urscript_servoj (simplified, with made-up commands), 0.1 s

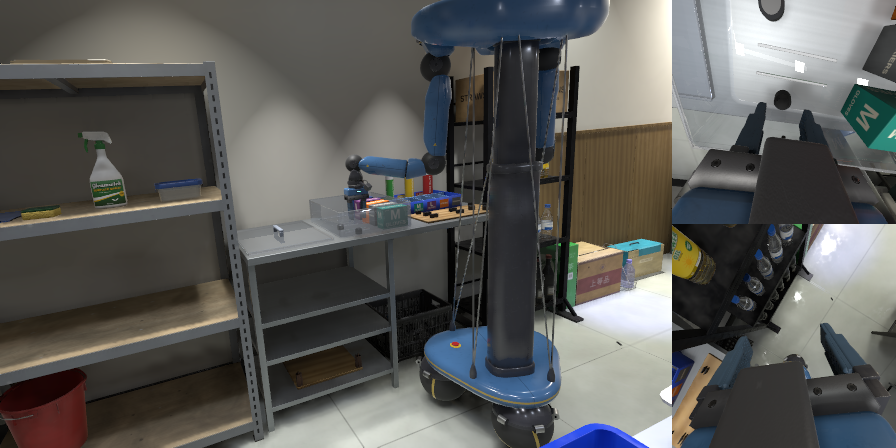R joints 30 1 128 0 -103 0, 433 -419 1055, 37 -21 -91, -50 -87 0, 94. L joints 75 -4 103 0 -100 -58, 166 538 881, 0 0 -100, 30 -95 0, 47. Torso joints 788. Base. Camera -1512 728 1234, 97 -5 -22, -7 -99 -7
right: servoj([0.5234, 0.0102, 2.2267, 0.0008, -1.8000, -0.0022])
right: rq_move(0)
left: servoj([1.3115, -0.0613, 1.8004, 0.0028, -1.7388, -1.0058])
left: rq_move(127)
set_torso([0.788])
set_base([0.000, 0.000, 0.0000])

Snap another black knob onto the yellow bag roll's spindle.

right: servoj([0.5226, 0.0100, 2.2274, 0.0002, -1.8003, -0.0017])
left: servoj([1.3141, -0.0582, 1.7398, 0.0029, -1.6817, -1.0084])
set_base([0.000, 0.000, -0.0001])
